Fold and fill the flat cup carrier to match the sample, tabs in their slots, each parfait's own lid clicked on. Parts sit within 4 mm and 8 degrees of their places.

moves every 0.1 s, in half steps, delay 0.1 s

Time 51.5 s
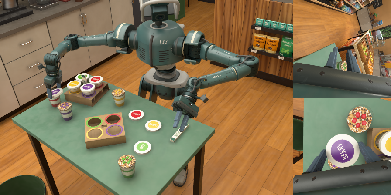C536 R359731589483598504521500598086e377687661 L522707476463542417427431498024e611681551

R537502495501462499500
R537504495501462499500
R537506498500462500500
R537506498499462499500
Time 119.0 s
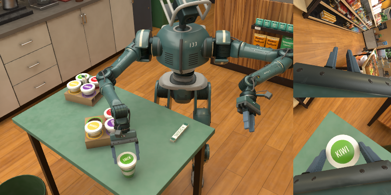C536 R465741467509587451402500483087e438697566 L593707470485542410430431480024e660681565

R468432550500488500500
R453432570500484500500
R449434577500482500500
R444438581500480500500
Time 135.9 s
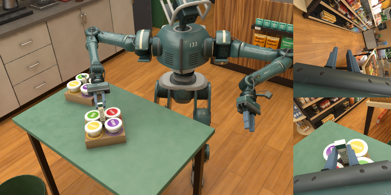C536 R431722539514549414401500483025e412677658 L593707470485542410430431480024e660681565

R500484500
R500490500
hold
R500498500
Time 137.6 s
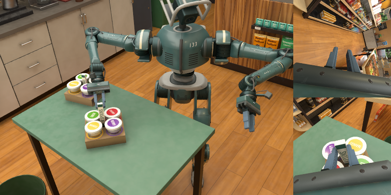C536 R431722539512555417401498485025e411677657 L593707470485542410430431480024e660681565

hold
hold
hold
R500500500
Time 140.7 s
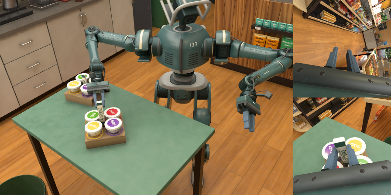C536 R430722540512554417401498485025e412676658 L593707470485542410430431480024e660681565

R500516500
R500516500
R500514500
hold
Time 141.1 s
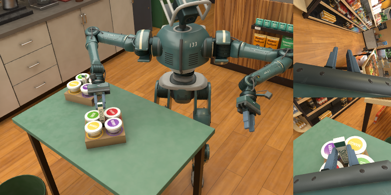C536 R431724540512552415401497485025e412676658 L593707470485542410430431480024e660681565

hold
hold
hold
R500502500
R500494500
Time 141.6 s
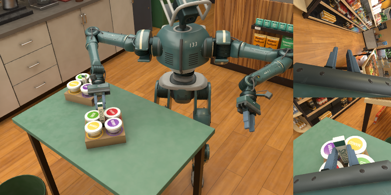C536 R430725540512552415401497485025e412676658 L593707470485542410430431480024e660681565

R500486500503500500500
R501484501
R501490501
hold
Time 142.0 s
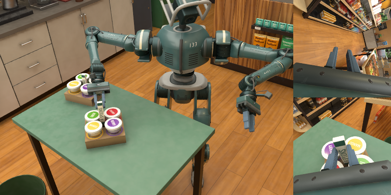C536 R431723540512553416401498485025e412676658 L593707470485542410430431480024e660681565

hold
hold
R501504499
R503510497497500500500
R503514497
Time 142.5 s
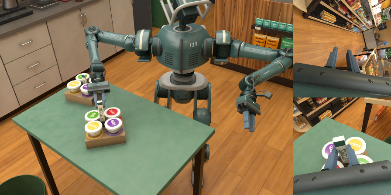C536 R431723540511553416401497485025e412676658 L593707470485542410430431480024e660681565

R501514499
R501514499
R500512500
R500514500
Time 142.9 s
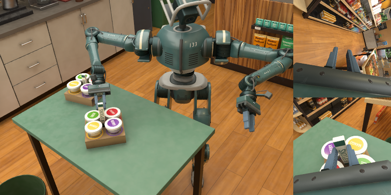C536 R431725540512552415401497485025e411677657 L593707470485542410430431480024e660681565

hold
hold
R499508501
hold
hold
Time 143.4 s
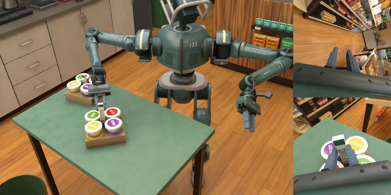C536 R431726539512551415401497485025e411677657 L593707470485542410430431480024e660681565

R499500501
R499492501
R500486500
R501484501
hold
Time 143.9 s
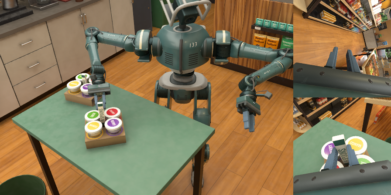C536 R431724540512552415401497485025e412677657 L593707470485542410430431480024e660681565

R500496500
hold
hold
R498506504
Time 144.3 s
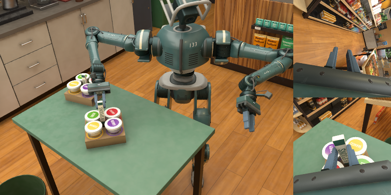C536 R431723540512552415401497485025e412676658 L593707470485542410430431480024e660681565

R497512506497502500500
R498514504
R499514501500500500500
R500516500
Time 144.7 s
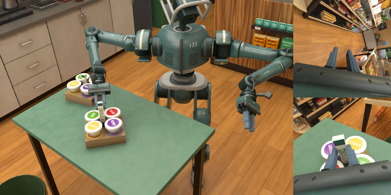C536 R431725540511551415401497486025e412677658 L593707470485542410430431480024e660681565

R500514500
R500514500
hold
hold
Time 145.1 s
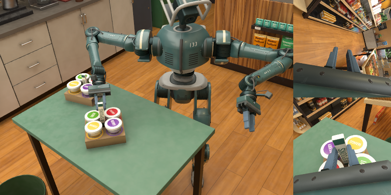C536 R431726540511550414401497485026e412677658 L593707470485542410430431480024e660681565

R499510501
R499508501
R499502501
R500494500
R500486500
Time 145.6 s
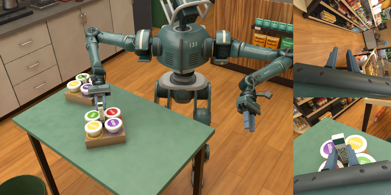C536 R431727540511551415401497485025e412677658 L593707470485542410430431480024e660681565

R501484501
R500490500
R500496500
hold
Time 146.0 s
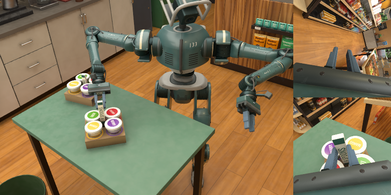C536 R431724540511552415401497485025e412676658 L593707470485542410430431480024e660681565

hold
R500506497
R500510494497500500500
R500514494
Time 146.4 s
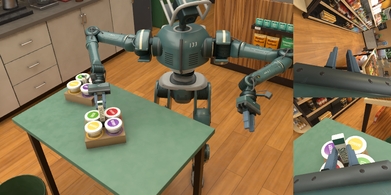C536 R431725540511551415401497485025e412676658 L593707470485542410430431480024e660681565

R500516497
R500516500
R500514500
hold
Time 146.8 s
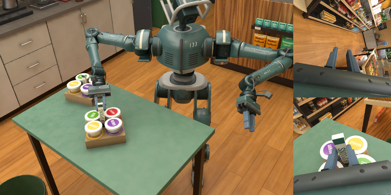C536 R431727539511550414401497485026e411678657 L593707470485542410430431480024e660681565

hold
R499510501
hold
R499508501
R499500501
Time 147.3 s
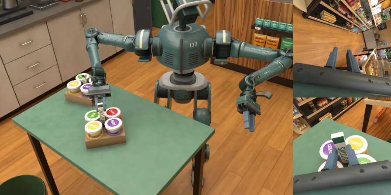C536 R431728539511549414401497485025e411678657 L593707470485542410430431480024e660681565

R500492503
R501486501
R500484500
R500490500
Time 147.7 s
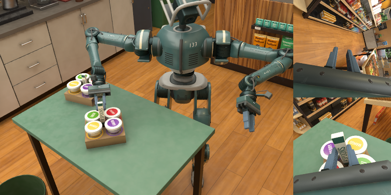C536 R431726540511550414401497485025e411677658 L593707470485542410430431480024e660681565

hold
hold
hold
R497504503
R497510506
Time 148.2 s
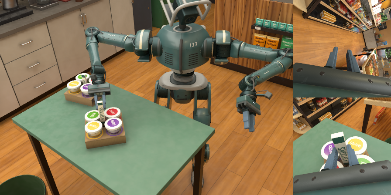C536 R431725540511550414401497485025e412677658 L593707470485542410430431480024e660681565

R497514506
R499516501
R499516499
R500514500
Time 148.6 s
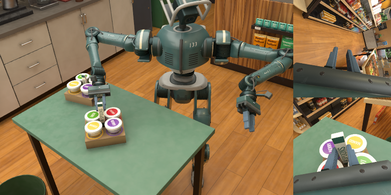C536 R430728540511550414401497485025e412677658 L593707470485542410430431480024e660681565

R500514500500500500500
hold
hold
hold
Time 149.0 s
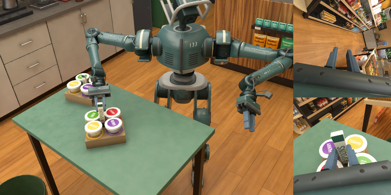C536 R430728540511549413401497485025e412678658 L593707470485542410430431480024e660681565

R499502501
R500494503
R501486501
R500482500
R500490500
